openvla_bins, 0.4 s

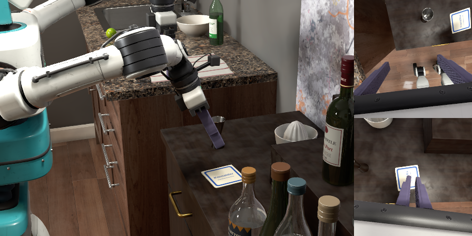R 104 58 1415, 45 81 39, 10 39 -92, 12. L -33 -145 1582, 4 91 41, 24 39 -89, 128. Camera 745, -4 -91 -41

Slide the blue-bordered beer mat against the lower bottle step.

137 172 162 130 140 116 0 128 128 128 128 128 128 255
